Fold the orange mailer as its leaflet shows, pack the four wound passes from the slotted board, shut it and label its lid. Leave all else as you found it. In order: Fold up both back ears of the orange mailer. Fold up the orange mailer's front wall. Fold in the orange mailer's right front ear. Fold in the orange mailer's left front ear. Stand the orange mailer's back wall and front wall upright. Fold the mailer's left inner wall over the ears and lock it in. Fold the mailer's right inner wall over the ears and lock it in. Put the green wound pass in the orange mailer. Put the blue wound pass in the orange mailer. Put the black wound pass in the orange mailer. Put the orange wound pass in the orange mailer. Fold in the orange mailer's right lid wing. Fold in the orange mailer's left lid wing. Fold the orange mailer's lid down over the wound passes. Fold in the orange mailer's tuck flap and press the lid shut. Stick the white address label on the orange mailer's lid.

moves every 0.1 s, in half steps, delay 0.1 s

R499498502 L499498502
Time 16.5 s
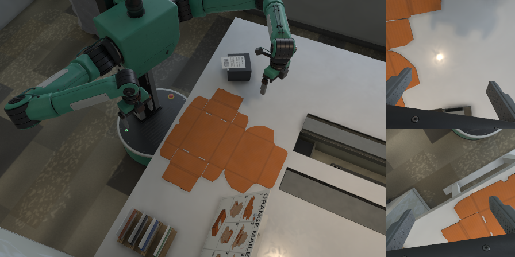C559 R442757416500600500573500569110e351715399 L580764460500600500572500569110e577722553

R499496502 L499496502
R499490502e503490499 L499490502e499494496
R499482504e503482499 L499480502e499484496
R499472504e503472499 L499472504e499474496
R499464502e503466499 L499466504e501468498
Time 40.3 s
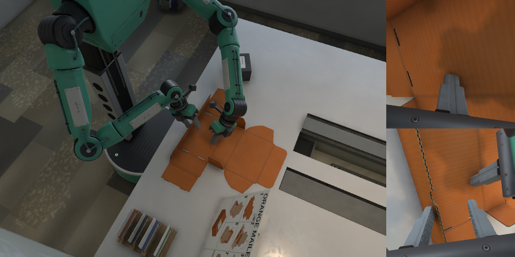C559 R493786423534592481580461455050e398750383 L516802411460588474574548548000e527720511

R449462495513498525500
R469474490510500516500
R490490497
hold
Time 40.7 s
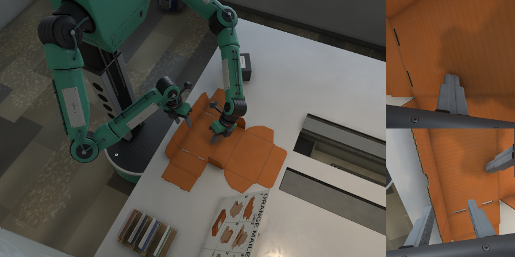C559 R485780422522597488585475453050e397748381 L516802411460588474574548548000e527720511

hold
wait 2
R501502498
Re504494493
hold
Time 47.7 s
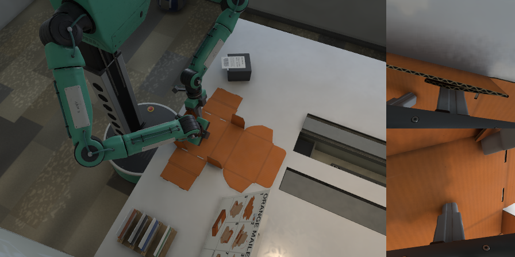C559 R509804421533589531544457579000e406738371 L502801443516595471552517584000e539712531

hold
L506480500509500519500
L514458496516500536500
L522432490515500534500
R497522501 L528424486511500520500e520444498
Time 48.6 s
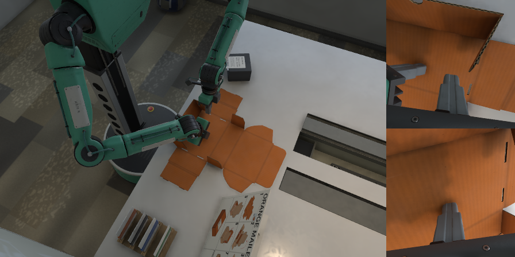C559 R509804421533589531544457579000e405738371 L514783439498599484548516586000e544697530

L620494470511500493500e494486471
L620496470510500495500e490494465
R497526501 L618502470511500493500e483500453
L611512474511500493500e479508447
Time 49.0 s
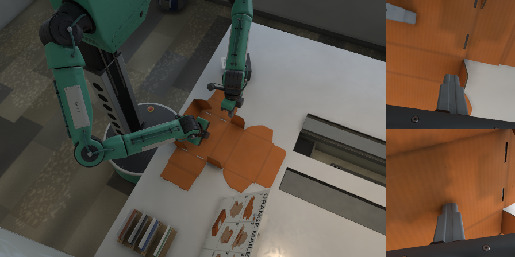C559 R509804421533589531544457579000e405738371 L539781432503600491548507587000e543694524

L577534482508500494500
R497528501 L541556490
L516568497
L504564501
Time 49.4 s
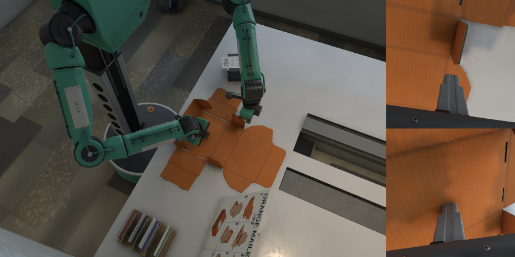C559 R509804421533589531544456579000e405738371 L555787428506600497548500587000e539698515

L499542502
hold
hold
hold
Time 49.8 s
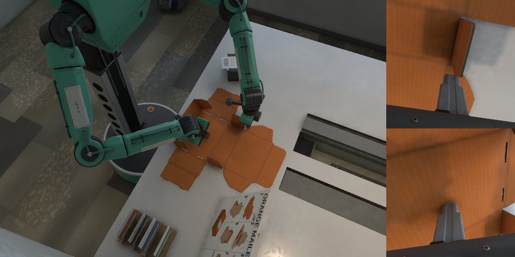C559 R509804421533589531544456579000e405738371 L556796428506600497548500588000e536704513

L501500503
hold
L502502501
L502502501
L502502501
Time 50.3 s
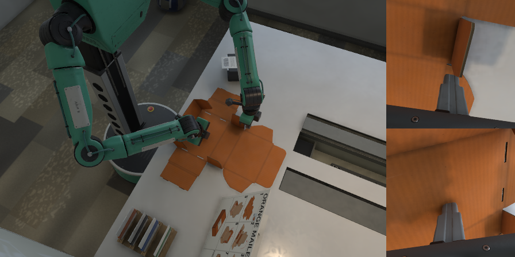C559 R509804421533589531543456579000e405738371 L556796428506600497548500588000e536704513

hold
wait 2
L489496509
L476490518500502500500
L473476521e519474527
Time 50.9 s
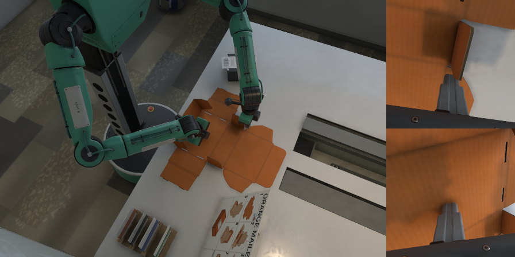C559 R509804421533589531543456579000e405738371 L555796429506600497549500587000e536704514

L473464519498500499500
L464462520497500497500
L456466526496500492500
L449476530497500491500
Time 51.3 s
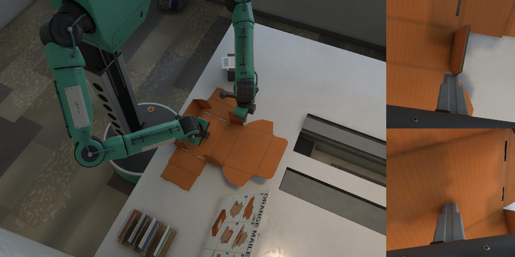C559 R509804421533589531543456579000e405738371 L550788432510599494549501587000e541697520

L447484530495500490500
L446496531493500489500
L449502530493500489500e507492517
L451512529495500490500
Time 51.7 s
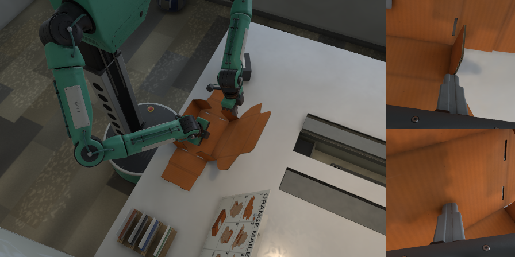C559 R509804421533589531543456579000e405738371 L540783437520597488549501587000e544693527

L459518525497500491500
L469524520498500493500
L481526513497500495500
L491524508
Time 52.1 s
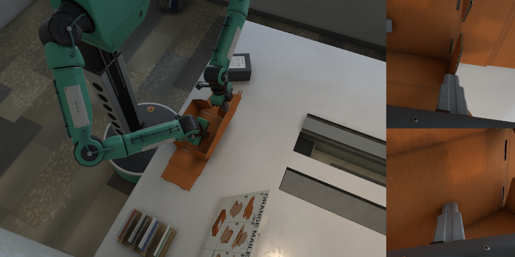C559 R509804421533589531543456579000e406738371 L532785442527595485549500587000e545693529

hold
hold
hold
R497478501497500503540
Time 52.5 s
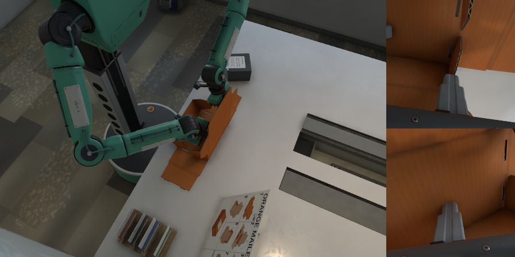C559 R509804421533589531543456579000e406738371 L530785442527595484549500587000e545694529

R495426503
R496384501
R485380495496500499500
R462412480484502499500e484456466
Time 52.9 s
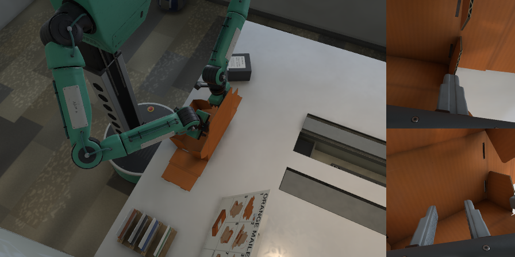C559 R508787421533590530544458579040e406734368 L531785442527595485549500587000e545693529

R438452464466502500500
R417486451456504501500
R408506444452504500500
R414524446452504500500
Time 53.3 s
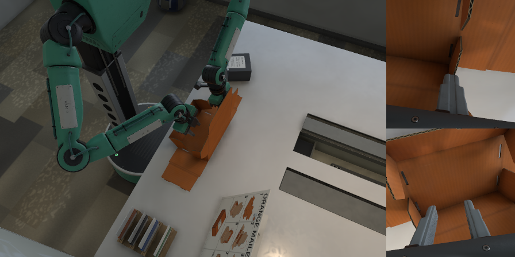C559 R494778413533594506546478586040e399726361 L531785442527595484549500587000e545693529

R431538453458504501500
R464558468473502500500
R491578481e493516510
R508586488
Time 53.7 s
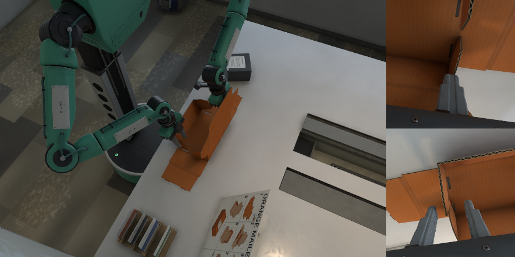C559 R483788404534592482547500588040e389725360 L531785442527595484549500587000e545693529

R513580492
R509552499
hold
hold
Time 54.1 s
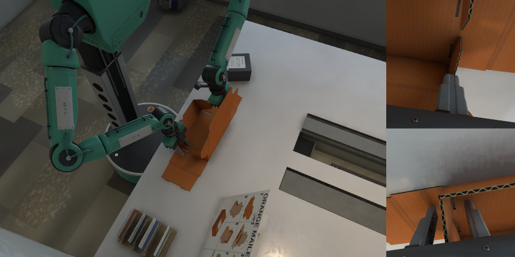C559 R484802402534592482547500588040e389730363 L531785442527595485549500587000e545693529

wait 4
R501498503
hold
hold
hold
R502506494
R506510487
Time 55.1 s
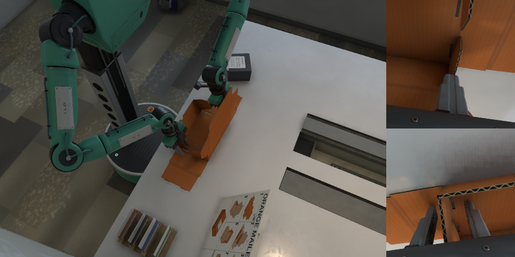C559 R484802403534592482547500588040e390730363 L531785442527595485549500587000e545693529

R510510487500502500500
R514506490
R518506491497500497500
R522504490495500494500
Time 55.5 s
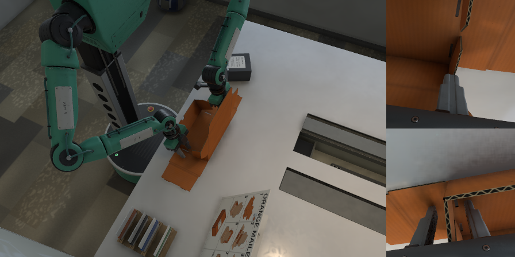C559 R486803400534592482548500588040e390730363 L531785442527595484549500587000e545694529

R522504490496500492500
R524504489496500492500
R524506489496500492500 L503512503
R524506489496500492500 L504508501
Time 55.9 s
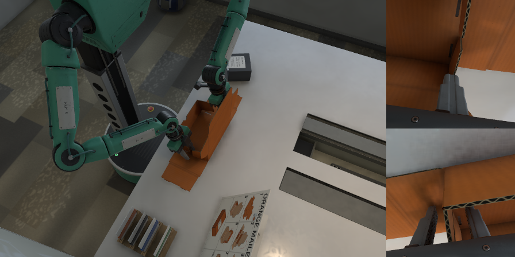C559 R491803398537591480547500588040e392731364 L531785442527595484549500587000e545694529

R519508491494500492500 L504504501
R517510493494500492500 L506500500
R509510499
R504510499 L502502501
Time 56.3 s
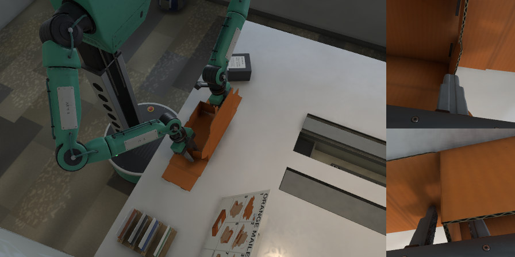C559 R495803395541588478547500588040e393732365 L531785442527595485549500587000e545693529

hold
hold
R503506505 L502502501
R506502508e508502502
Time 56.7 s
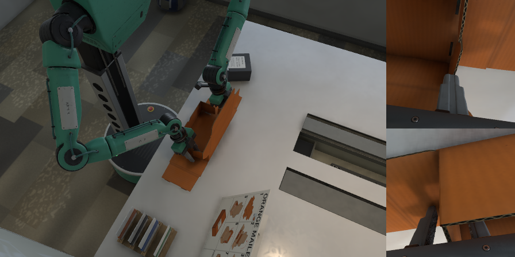C559 R496803395542588478547500588040e393732365 L531785442527595485549500587000e545693529

Re508502502 L502502501
R501502504
hold
hold
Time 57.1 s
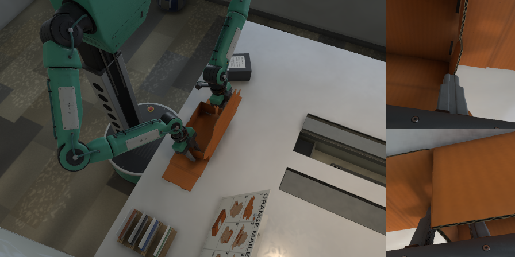C559 R497803396542588478547500588040e394732365 L532785442527595485549500587000e545693529

R497502503499500497460
hold
hold
hold
hold
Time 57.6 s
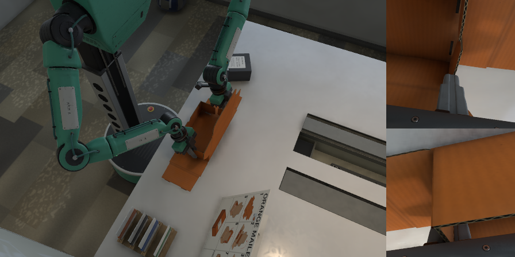C559 R497802396543588478547500588003e394732365 L532785442527595485549500587000e545693529

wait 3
R497506503
R497514503
R497522501
R497524501
hold
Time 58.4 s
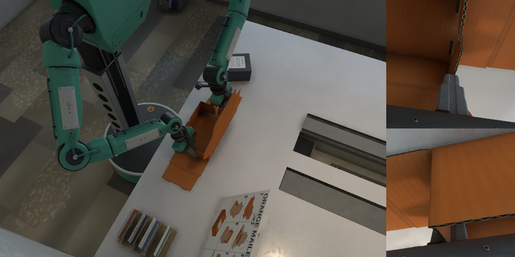C559 R497803396543588477547500588002e394732365 L532785442527595484549500587000e545693529

hold
L497476529504500508540e512478529
L497452564505500516540e521462561
L505458598507498525540e523462593
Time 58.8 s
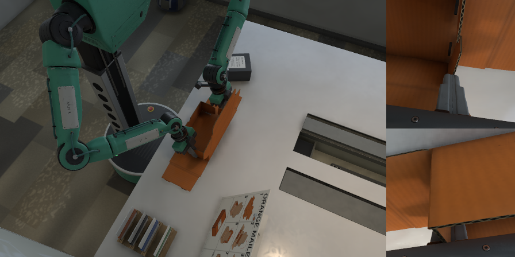C559 R497803396543588478547500588002e394732365 L531783444525596485549500587008e546692531

L513490619511498531540
L517524620513498533532
L515552605511498531500
L509588566507500519500e493540542
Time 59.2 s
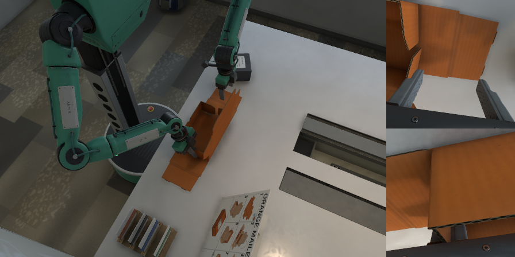C559 R497803396543588478547500588002e394732365 L533780466506599492548504588080e549687553

L504610528502500507500e489554501
L498598506e488552484
L500568500
L500536500
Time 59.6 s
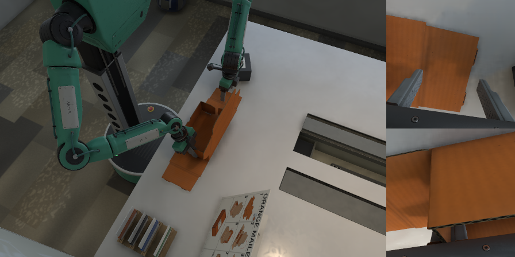C559 R497803396543588478547500588002e394732365 L534800475497600495547506588080e547697556

L499516502500500500500
hold
hold
L495512494
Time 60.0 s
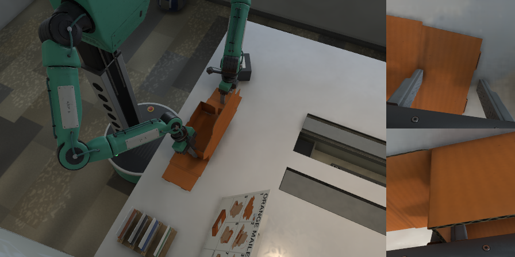C559 R497803396543588478547500588002e395732365 L535803475499600497547504588080e547699555

L492508487
L486506479
L482502476
L486496479
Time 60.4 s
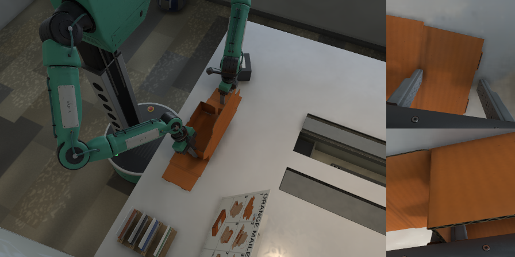C559 R497803396543588478547500588002e394732365 L534803474499600497547503588081e547699553

L492490487
L494480492492500504500
L493472489492500504500
L492466487490500505500
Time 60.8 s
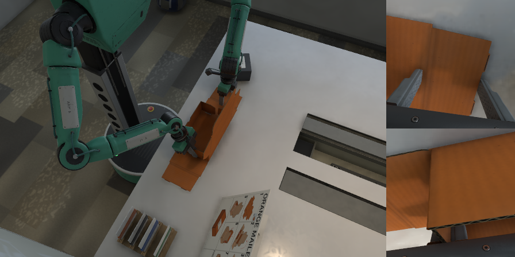C559 R497803396543588478547500588002e394732365 L533801472498600496547505588081e547699553

L489462482486500506500e504482520
L486456477482500509500
L488456479482502509500
L499472502
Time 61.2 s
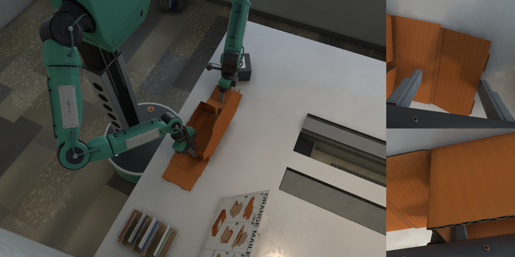C559 R497803396543588478547500588002e394732365 L532794471494599489546513588082e548696558

L513496525497500501500
L516538530505500497500
L511566520509500497500e495528482
L501552509e496522478
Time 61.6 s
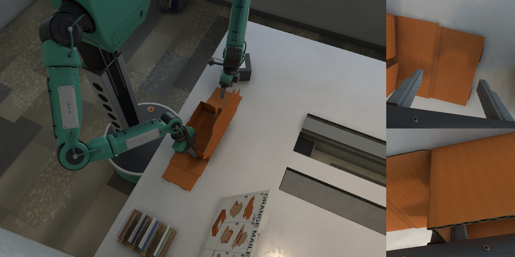C559 R497803396542588478547500588002e394732365 L534794474493599486546515587080e547696563

L500518500
L500500500501500498500
hold
hold
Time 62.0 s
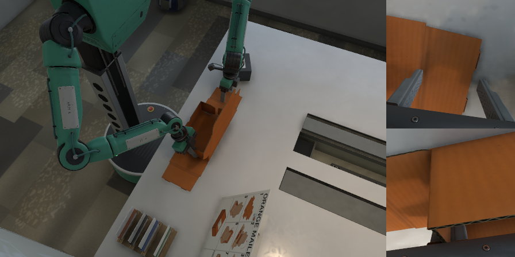C559 R497803396542588478547500588002e394732365 L534801475494599489547512588080e547698560

L500500500
hold
hold
L499500497
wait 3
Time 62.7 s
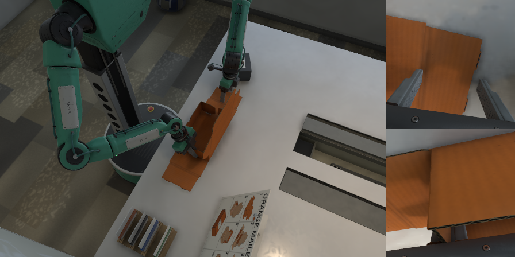C559 R497803396542588478547500588002e394732365 L534801475494599489547512588080e547698560

L497510497505500497500
L494518492508500494500
L492514487
L489508482502500501500
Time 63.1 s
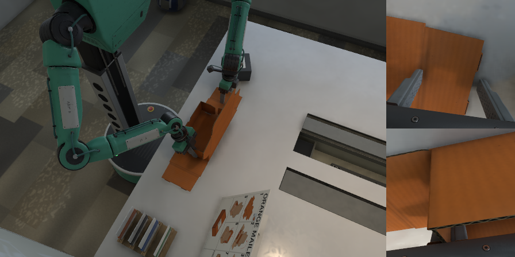C559 R497803396542588478547500588002e394732365 L534802474496600493547508588081e547699557

L486506477
L486506477
L489500482
L492496487
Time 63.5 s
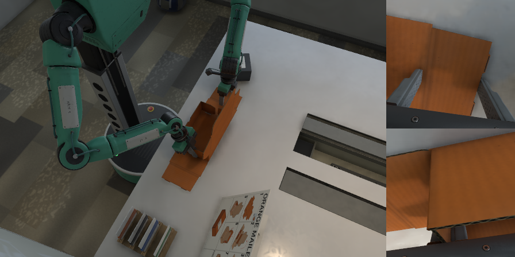C559 R497803396542588478547500588002e394732365 L533803472498600496546505589082e547700553

L492490487
L492482487
L490478486493500502500
L490476484492500504500
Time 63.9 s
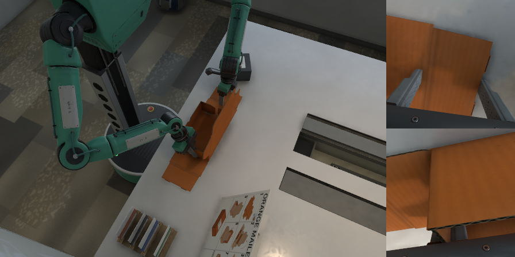C559 R497803396542588478547500588002e394732365 L533801472497600495546505588082e547699553

L489472482490502505500
L488468479486502506500e503486516
L484464476483500507500
L483462474482500509500
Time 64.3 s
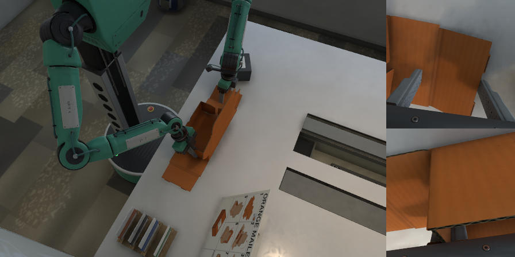C559 R497803396542588478547500588002e394732365 L532796471496599491546510588082e547697556

L482462469480500511500
L481466467479502512500
R496522501 L488478479
L492492491492500504500
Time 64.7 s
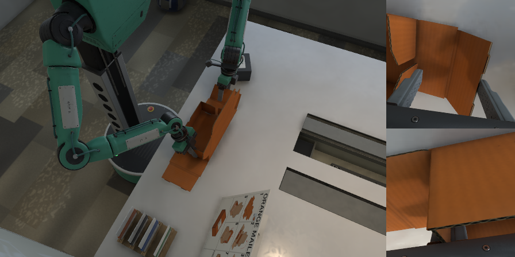C559 R497803396542588478547500588002e394732365 L530788466490597480545523586081e548695560

hold
L497500497
hold
hold
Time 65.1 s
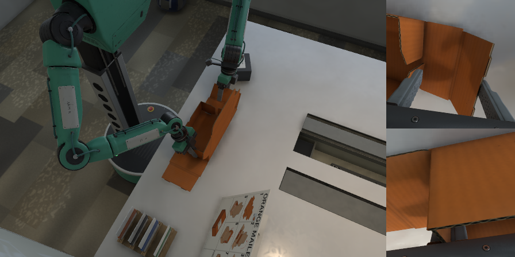C559 R497803396542588478547500588002e394732365 L529787466488597477545526586081e548695561

L494502492
L492504485497500501500
L491506482
L491506482497502501500
hold
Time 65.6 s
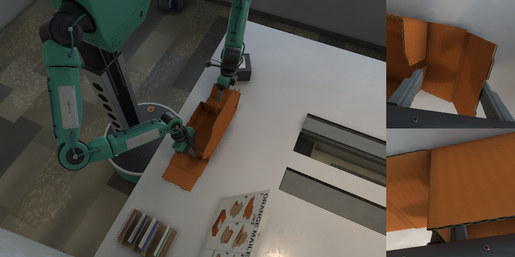C559 R497803396542588478547500588002e394732365 L528788464488596476545527585081e547696560

hold
hold
L507502511500500500460
L514506523503500499460
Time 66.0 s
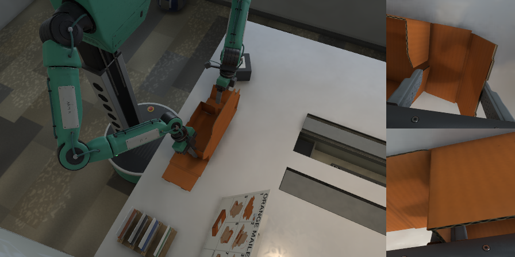C559 R497803396542588478547500588002e394732365 L528788462487596476545527585080e547697559

L518506529503500499460e501492517
L517504526503500499460
L512502516503500499472
L505500506503500499500
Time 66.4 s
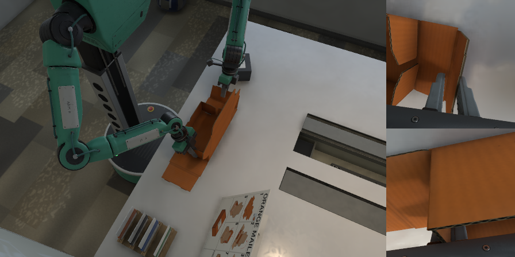C559 R497803396542588477547500588002e394732365 L531789468488597478545525585007e547695563

L501490498505498491500
L500478492507498483500
L500464485509498478500
L498458479510498474500
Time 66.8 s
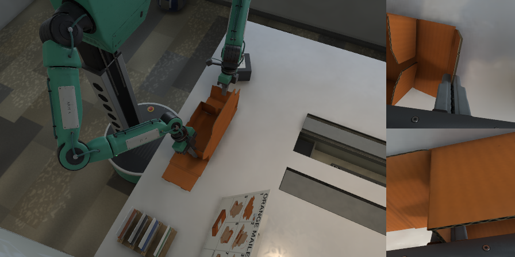C559 R497803396542588478547500588002e394732365 L531787467492598480546521586002e548694561

L496456472511498470500
L494460467512498468500
L489464461512498468500e499470416
L487468460511500472500
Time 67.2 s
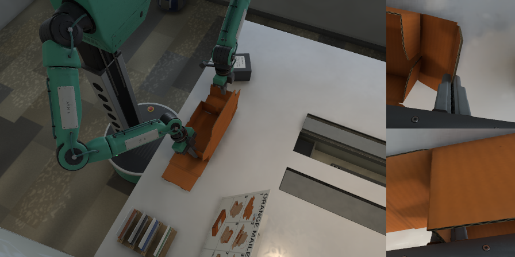C559 R497803396544587479547498588003e394732365 L529779463510599492547503588002e549688549

L493482475506500481500
hold
hold
L502500501497498495500
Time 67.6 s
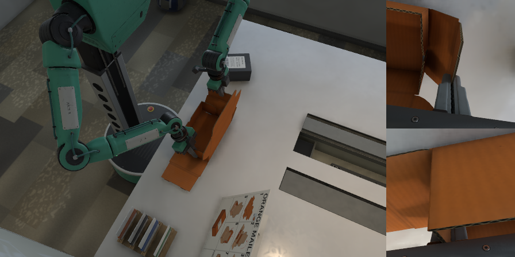C559 R497803396543587477548499588002e394732365 L527775457521598498547491588002e548685537

hold
hold
L497504484479500502540
L492508470462498507540
